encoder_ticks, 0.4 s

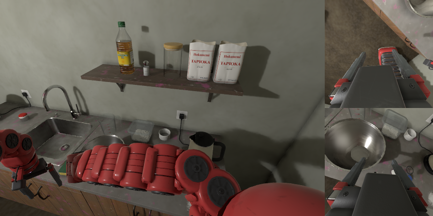R joints 22 38 -37 -10 -25 -20 92, 736 -87 190, 54 -46 -71, -51 -85 16, 80. L joints 53 34 -34 4 11 -36 19, 655 170 258, -1 0 -100, 0 -100 0, 80. Torso joints 853. Camera 162 -46 829, 71 -44 -55, -52 -85 0
2302,2483,1623,1933,1762,1821,3090,80,2649,2430,1657,2088,2168,1638,2263,80,853

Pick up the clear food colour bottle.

2130,2469,1619,1853,1558,1830,3556,80,2650,2430,1655,2087,2166,1641,2263,80,854
